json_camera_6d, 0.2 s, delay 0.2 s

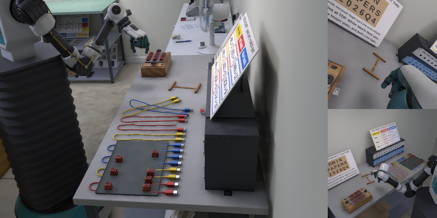R -118 -293 1688, 6 88 48, 93 12 -35, 32, tips 15 14 124, 15 80 126, 6 43 74, -10 40 66, -21 39 60. Base. Camera 1570, -7 -87 -48
{"arm": {"position": [-0.118, -0.293, 1.688], "rotation": [0.362, -0.468, 0.806, 0.930, 0.121, -0.347], "gripper": 0.032, "thumb": [0.015, 0.014, 0.124], "index": [0.015, 0.080, 0.126], "middle": [0.006, 0.043, 0.074], "ring": [-0.010, 0.040, 0.066], "little": [-0.021, 0.039, 0.060]}, "base": [0.000, 0.000, 0.000]}

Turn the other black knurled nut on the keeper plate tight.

{"done": true}
